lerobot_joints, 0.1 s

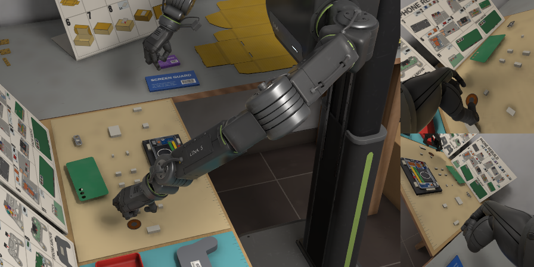R joints -6 80 -17 135 45 -49 36, 390 -267 127, 0 0 -100, 93 37 0, 0, tips 18 37 68, 15 40 104, 6 36 63, -9 34 55, -19 33 50. L joints 92 39 -137 86 53 -8 69, 571 195 35, -6 -18 -98, -94 34 -1, 24, tips 13 -14 90, 13 -64 92, 6 -37 62, -8 -34 55, -18 -33 50. Torso joints 817. Base. Camera 749 1248 1084, -24 -75 -61, -95 31 0
{"right_j1.pos": -5.6, "right_j2.pos": 79.8, "right_j3.pos": -17.5, "right_j4.pos": 135.3, "right_j5.pos": 45.2, "right_j6.pos": -49.3, "right_j7.pos": 35.8, "right_grip.pos": 0, "right_thumb_x.pos": 17.8, "right_thumb_y.pos": 36.9, "right_thumb_z.pos": 67.7, "right_index_x.pos": 14.8, "right_index_y.pos": 39.7, "right_index_z.pos": 104.1, "right_middle_x.pos": 5.6, "right_middle_y.pos": 36.4, "right_middle_z.pos": 62.7, "right_ring_x.pos": -8.6, "right_ring_y.pos": 33.8, "right_ring_z.pos": 55.5, "right_little_x.pos": -18.5, "right_little_y.pos": 32.6, "right_little_z.pos": 50.2, "left_j1.pos": 92.1, "left_j2.pos": 39.2, "left_j3.pos": -137.4, "left_j4.pos": 85.6, "left_j5.pos": 52.7, "left_j6.pos": -8.4, "left_j7.pos": 68.5, "left_grip.pos": 30, "left_thumb_x.pos": 13.5, "left_thumb_y.pos": -13.9, "left_thumb_z.pos": 90.4, "left_index_x.pos": 13.3, "left_index_y.pos": -64.4, "left_index_z.pos": 91.5, "left_middle_x.pos": 5.6, "left_middle_y.pos": -36.7, "left_middle_z.pos": 62.4, "left_ring_x.pos": -8.2, "left_ring_y.pos": -34.2, "left_ring_z.pos": 55.4, "left_little_x.pos": -18.1, "left_little_y.pos": -32.9, "left_little_z.pos": 50.1, "t1.pos": 817.3, "forward.pos": 0.0, "left.pos": 0.0, "turn_left.pos": 0.0}

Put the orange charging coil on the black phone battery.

{"right_j1.pos": -5.7, "right_j2.pos": 79.7, "right_j3.pos": -17.5, "right_j4.pos": 135.3, "right_j5.pos": 45.1, "right_j6.pos": -49.3, "right_j7.pos": 35.8, "right_grip.pos": 0, "right_thumb_x.pos": 17.7, "right_thumb_y.pos": 37.0, "right_thumb_z.pos": 67.7, "right_index_x.pos": 14.8, "right_index_y.pos": 39.6, "right_index_z.pos": 104.5, "right_middle_x.pos": 5.7, "right_middle_y.pos": 35.9, "right_middle_z.pos": 62.8, "right_ring_x.pos": -8.6, "right_ring_y.pos": 33.8, "right_ring_z.pos": 55.4, "right_little_x.pos": -18.5, "right_little_y.pos": 32.6, "right_little_z.pos": 50.1, "left_j1.pos": 92.5, "left_j2.pos": 36.0, "left_j3.pos": -142.8, "left_j4.pos": 79.6, "left_j5.pos": 58.0, "left_j6.pos": -0.9, "left_j7.pos": 65.8, "left_grip.pos": 30, "left_thumb_x.pos": 13.4, "left_thumb_y.pos": -13.7, "left_thumb_z.pos": 90.3, "left_index_x.pos": 13.3, "left_index_y.pos": -64.3, "left_index_z.pos": 91.7, "left_middle_x.pos": 5.6, "left_middle_y.pos": -36.7, "left_middle_z.pos": 62.2, "left_ring_x.pos": -8.2, "left_ring_y.pos": -34.2, "left_ring_z.pos": 55.5, "left_little_x.pos": -18.0, "left_little_y.pos": -32.9, "left_little_z.pos": 50.1, "t1.pos": 817.7, "forward.pos": 0.0, "left.pos": 0.1, "turn_left.pos": 0.0}
